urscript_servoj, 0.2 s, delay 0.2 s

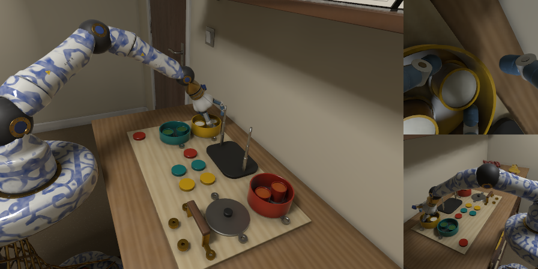R joints -43 61 -41 77 45 24 55, 731 172 61, 56 -4 -83, 35 -89 28, 67, tips 0 -42 147, 36 20 146, -37 21 147. Torso joints 581. Base. Camera 242 -639 589, 39 74 -54, 90 -44 5
servoj([-0.7426, 1.0641, -0.7146, 1.3432, 0.7934, 0.4163, 0.9672])
rq_move(134)
set_thumb([0.000, -0.042, 0.147])
set_index([0.036, 0.020, 0.146])
set_middle([-0.037, 0.021, 0.147])
set_torso([0.581])
set_base([0.000, 0.000, 0.0000])

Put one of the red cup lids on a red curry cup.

servoj([-0.7758, 0.9460, -0.7987, 1.4385, 0.7753, 0.5715, 1.0258])
rq_move(133)
set_thumb([0.000, -0.043, 0.147])
set_middle([-0.038, 0.022, 0.147])
set_base([0.000, 0.000, 0.0004])
